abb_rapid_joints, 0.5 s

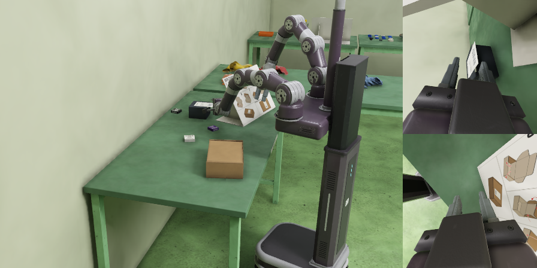R joints 20 25 18 109 39 38 -132, 415 -225 160, 7 38 -92, 98 -19 0, 40. L joints -21 78 9 63 -29 -53 -77, 669 -133 101, 71 -68 -18, -12 14 -98, 45. Torso joints 733. Base. Camera -710 2033 965, 52 -77 -38, -83 -56 0
T_ROB_R: MoveAbsJ [19.7,25.5,17.8,109.4,38.8,37.6,-132.0], vmax, fine, tool0;
T_ROB_R: g_MoveTo 39.6;
T_ROB_L: MoveAbsJ [-20.7,78.4,8.7,63.3,-28.6,-53.0,-77.2], vmax, fine, tool0;
T_ROB_L: g_MoveTo 45.2;
Set_torso [733.3];
Set_base [0.0,0.0,0.0];

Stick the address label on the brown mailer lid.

T_ROB_L: MoveAbsJ [-22.7,92.8,3.2,46.9,-26.6,-50.1,-75.3], vmax, fine, tool0;
T_ROB_L: g_MoveTo 40.2;
Set_base [0.0,-0.1,0.0];
